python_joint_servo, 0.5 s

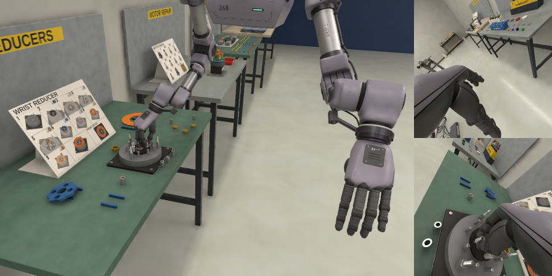R joints -39 4 102 -28 -32 42, 225 -332 83, -2 -7 -100, 94 -35 1, 3, tips 12 34 125, 21 52 125, 5 53 126, -12 42 58, -28 40 53. L joints 22 23 86 23 -72 -2, 593 425 300, 0 0 -100, -100 0 0, 96, tips 15 12 123, 26 -105 124, 5 -106 125, -16 -106 122, -40 -102 103. Torso joints 732. Base. Camera 1140 360 692, -81 -36 -46, -42 91 3
right.servo_j([-0.673, 0.062, 1.773, -0.486, -0.565, 0.728])
right.gripper.move(0.003)
right.move_thumb(0.012, 0.034, 0.125)
right.move_index(0.021, 0.052, 0.125)
right.move_middle(0.005, 0.053, 0.126)
right.move_ring(-0.012, 0.042, 0.058)
right.move_little(-0.028, 0.040, 0.053)
left.servo_j([0.390, 0.401, 1.505, 0.409, -1.255, -0.027])
left.gripper.move(0.096)
left.move_thumb(0.015, 0.012, 0.123)
left.move_index(0.026, -0.105, 0.124)
left.move_middle(0.005, -0.106, 0.125)
left.move_ring(-0.016, -0.106, 0.122)
left.move_little(-0.040, -0.102, 0.103)
torso.move(0.732)
base.move(0.000, 0.000, 0.000)

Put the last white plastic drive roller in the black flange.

right.servo_j([-0.647, 0.063, 1.697, -0.522, -0.520, 0.772])
right.gripper.move(0.000)
right.move_thumb(0.014, 0.044, 0.122)
right.move_index(0.021, 0.049, 0.124)
right.move_middle(0.005, 0.049, 0.125)
right.move_ring(-0.012, 0.042, 0.057)
right.move_little(-0.028, 0.040, 0.052)
